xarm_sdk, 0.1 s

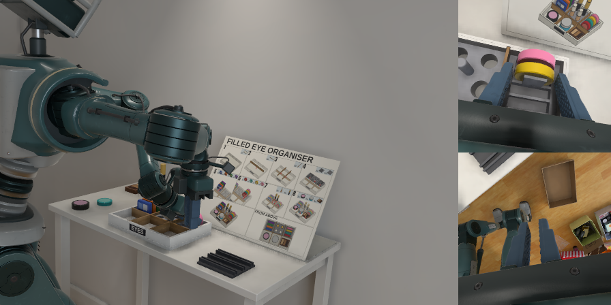R 298 -302 159, 0 0 -100, -5 -100 0, 13. L 454 -32 51, 73 23 -65, 31 -95 1, 56. Base. Camera -296 -1292 604, 56 80 -23, 83 -56 7
right.set_servo_cartesian([298.3, -301.9, 159.3, -179.7, 0.1, -2.9])
right.set_gripper_position(100)
left.set_servo_cartesian([453.7, -32.0, 51.0, 179.4, -49.6, 18.3])
left.set_gripper_position(435)
base.move(0.0, 0.0, 0.0)

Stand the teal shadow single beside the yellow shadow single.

right.set_servo_cartesian([298.2, -301.6, 159.5, -179.7, 0.1, -2.9])
left.set_servo_cartesian([451.9, -27.3, 77.2, 179.8, -48.5, 18.1])
